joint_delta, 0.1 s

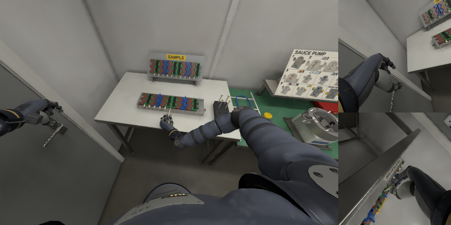R joints 59 26 -121 93 -42 -71 31, 560 -97 48, 93 -37 -7, 35 92 -18, 2, tips 15 38 124, 24 53 126, 6 55 126, -10 42 58, -22 41 52. L joints 79 94 -82 130 50 -48 52, 479 375 286, 26 0 -97, -97 0 -26, 29, tips 15 -17 125, 15 -77 125, 6 -44 74, -10 -40 66, -22 -39 60. Torso joints 820. Base. Head -11 52. Camera 124 -14 664, 60 -12 -79, -19 -98 0

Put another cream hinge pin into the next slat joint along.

R519503508450503557531498t500515494i498492497m500493497r500501498l500501499 L500500500500499500501499t500500500i500500500m500500500r500500500l500500500 B500500500
